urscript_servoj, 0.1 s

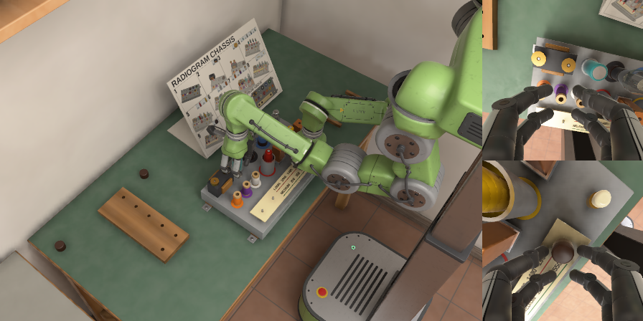R joints -45 -19 55 68 134 131 -37, 349 77 90, -1 2 -100, -82 -57 0, 36, tips 18 -25 146, 18 27 146, -18 17 144, -18 -17 144. L joints 10 -22 81 51 125 142 -145, 473 269 180, 0 0 -100, 19 -98 0, 25, tips 18 20 146, 18 -21 146, -18 -20 147, -18 20 146. Torso joints 828. Base. Camera -32 921 1341, 35 -47 -81, -79 -61 1
servoj([-0.7834, -0.3260, 0.9643, 1.1829, 2.3364, 2.2798, -0.6454]) # right
rq_move(182) # right
set_thumb([0.018, -0.025, 0.146]) # right
set_index([0.018, 0.027, 0.146]) # right
set_middle([-0.018, 0.017, 0.144]) # right
set_ring([-0.018, -0.017, 0.144]) # right
servoj([0.1800, -0.3883, 1.4203, 0.8830, 2.1763, 2.4775, -2.5249]) # left
rq_move(204) # left
set_thumb([0.018, 0.020, 0.146]) # left
set_index([0.018, -0.021, 0.146]) # left
set_middle([-0.018, -0.020, 0.147]) # left
set_ring([-0.018, 0.020, 0.146]) # left
set_torso([0.828])
set_base([0.000, 0.000, 0.0000])

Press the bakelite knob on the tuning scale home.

servoj([-0.7832, -0.3408, 1.0165, 1.1804, 2.2966, 2.3396, -0.6850]) # right
rq_move(185) # right
set_index([0.018, 0.025, 0.146]) # right
set_middle([-0.018, 0.024, 0.146]) # right
set_ring([-0.018, -0.024, 0.146]) # right
set_middle([-0.018, -0.020, 0.146]) # left
set_base([0.000, 0.000, -0.0002])
